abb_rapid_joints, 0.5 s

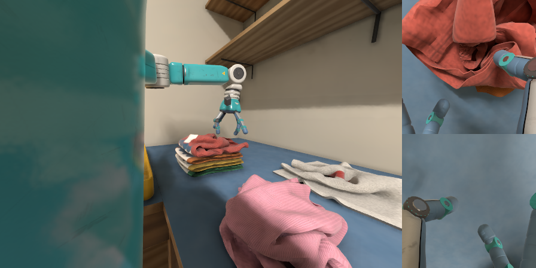R joints 100 73 -84 96 107 -89 -120, 489 -322 164, 0 -1 -100, -96 29 0, 34, tips 0 -24 123, 91 0 113, 0 24 123, -96 0 109. L joints 79 80 -68 80 -80 98 -167, 482 481 123, -12 1 -99, -99 8 12, 70, tips 0 42 123, 96 0 108, 0 -42 123, -96 0 109. Torso joints 345. Base. Head 60 9. Camera 125 80 194, 50 85 -15, 86 -51 0
T_ROB_R: MoveAbsJ [99.6,73.2,-83.9,96.1,106.9,-89.0,-120.1], vmax, fine, tool0;
T_ROB_R: g_MoveTo 33.8;
T_ROB_R: Set_thumb [0.0,-23.6,123.0];
T_ROB_R: Set_index [91.4,0.0,112.7];
T_ROB_R: Set_middle [0.0,23.6,123.2];
T_ROB_R: Set_ring [-96.2,0.0,108.6];
T_ROB_L: MoveAbsJ [78.6,80.4,-68.2,80.2,-80.3,98.3,-166.6], vmax, fine, tool0;
T_ROB_L: g_MoveTo 69.9;
T_ROB_L: Set_thumb [0.0,41.6,122.9];
T_ROB_L: Set_index [96.2,0.0,108.2];
T_ROB_L: Set_middle [0.0,-41.7,122.9];
T_ROB_L: Set_ring [-96.3,0.0,108.5];
Set_torso [344.6];
Set_base [0.0,0.0,0.0];
Set_head [59.5,8.6];

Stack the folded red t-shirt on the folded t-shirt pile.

T_ROB_R: Set_index [95.1,0.0,109.2];
T_ROB_R: Set_middle [0.0,23.3,123.1];
T_ROB_R: Set_ring [-96.4,0.0,108.5];
T_ROB_L: MoveAbsJ [83.6,83.4,-68.4,81.9,-78.2,100.6,-164.7], vmax, fine, tool0;
T_ROB_L: g_MoveTo 69.5;
T_ROB_L: Set_thumb [0.0,41.4,122.9];
T_ROB_L: Set_index [96.5,0.0,108.0];
T_ROB_L: Set_middle [0.0,-41.4,122.9];
T_ROB_L: Set_ring [-95.8,0.0,108.3];
Set_head [59.4,8.6];
